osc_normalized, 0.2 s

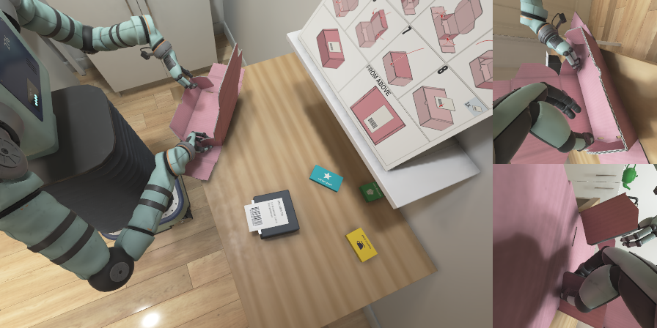R 443 -126 757, 74 -3 -67, 4 100 0, 0, tips 13 27 103, 17 38 104, 4 36 102. L 459 90 839, 59 -3 -80, 5 100 0, 34, tips 12 -16 104, 18 -63 105, 4 -63 105. Base. Camera 418 -537 1506, 15 36 -92, 93 -36 1

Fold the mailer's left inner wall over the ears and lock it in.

[0.000, 0.000, 0.000, 0.000, 0.000, 0.000, 1.00, 0.000, 0.000, 0.000, 0.000, 0.000, 0.000, 0.000, 0.000, 0.000, 0.039, -0.008, 0.007, 0.025, 0.015, -0.070, 0.17, 0.000, 0.000, 0.000, 0.000, 0.000, 0.000, 0.000, 0.000, 0.000, 0.000, 0.000, 0.000]
